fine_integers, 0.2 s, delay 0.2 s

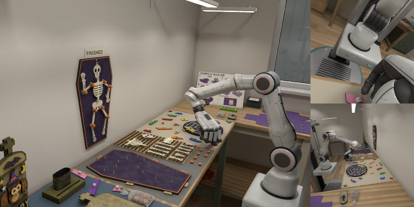R 453 -38 17, 0 0 -100, -95 31 0, 7, tips 24 46 155, 25 88 157, 9 62 105, -14 57 94, -30 55 84. Base. Camera -26 1282 641, 52 -81 -28, -83 -56 5
45267,-3797,1741,18390,-25460,37,741,2392,4594,15476,2487,8766,15659,892,6165,10500,-1368,5740,9413,-3000,5507,8448,0,0,0

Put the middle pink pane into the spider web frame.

45186,-4168,483,18263,-25531,45,287,2434,4932,15332,2546,8340,15513,895,6156,10259,-1466,5740,9145,-3025,5625,8197,1,1,0
